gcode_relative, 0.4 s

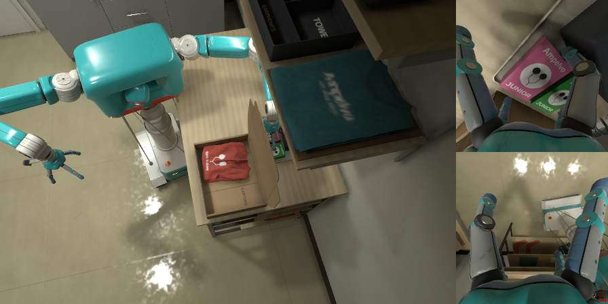R 338 -400 168, -1 0 -100, -58 82 0, 126, tips 0 -73 123, 95 0 109, 0 73 123, -96 0 109. L 495 493 45, 7 -1 -100, 19 98 0, 116, tips 0 64 123, 96 0 108, 0 -65 123, -91 0 113. Base. Camera 964 64 1226, -36 16 -92, 40 91 0

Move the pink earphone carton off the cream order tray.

T2 G91 G1 X1.1 Y0.7 Z-12.7 A0.0 B0.0 C0.0 S116.2
